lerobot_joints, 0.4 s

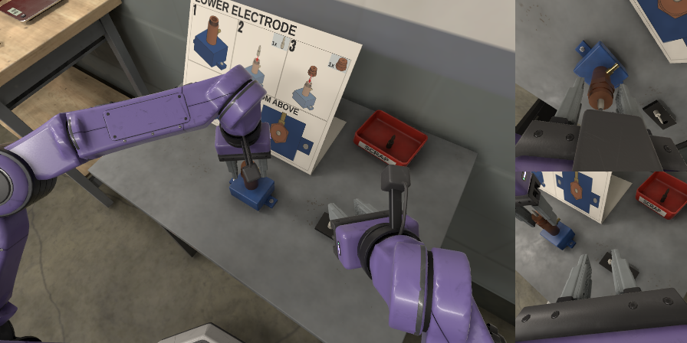R joints 131 68 80 115 84 78 -8, 513 -198 182, 56 41 -72, 59 -81 0, 31. L joints 128 4 60 61 101 108 -140, 556 10 102, 0 0 -100, 48 -88 0, 49. Torso joints 563. Base. Camera 293 -186 636, 43 29 -86, 46 -89 -7
{"right_j1.pos": 131.0, "right_j2.pos": 68.3, "right_j3.pos": 80.0, "right_j4.pos": 115.0, "right_j5.pos": 84.0, "right_j6.pos": 77.9, "right_j7.pos": -8.0, "right_grip.pos": 33, "left_j1.pos": 128.0, "left_j2.pos": 3.6, "left_j3.pos": 59.8, "left_j4.pos": 60.8, "left_j5.pos": 101.1, "left_j6.pos": 107.8, "left_j7.pos": -139.6, "left_grip.pos": 52, "t1.pos": 562.7, "forward.pos": 0.0, "left.pos": 0.0, "turn_left.pos": 0.0}

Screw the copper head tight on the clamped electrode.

{"right_j1.pos": 131.0, "right_j2.pos": 68.3, "right_j3.pos": 80.0, "right_j4.pos": 115.1, "right_j5.pos": 84.0, "right_j6.pos": 77.9, "right_j7.pos": -7.9, "right_grip.pos": 33, "left_j1.pos": 128.4, "left_j2.pos": 3.3, "left_j3.pos": 59.7, "left_j4.pos": 60.1, "left_j5.pos": 101.0, "left_j6.pos": 108.8, "left_j7.pos": -141.2, "left_grip.pos": 59, "t1.pos": 562.7, "forward.pos": 0.0, "left.pos": 0.0, "turn_left.pos": 0.0}
